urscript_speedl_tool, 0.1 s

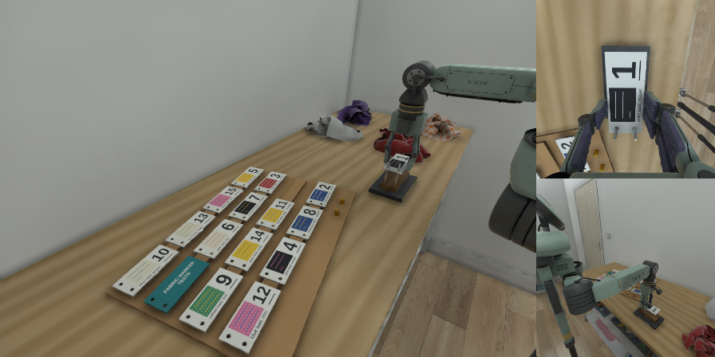R 393 381 786, 0 100 0, 79 0 -62, 55. Base. Camera 479, 0 49 87, 100 0 0

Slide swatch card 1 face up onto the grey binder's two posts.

speedl(in_tool([0.000, 0.002, 0.119, 0.00, 0.00, 0.00]), a=5)
rq_move(156)
set_base([0.000, 0.000, 0.00])
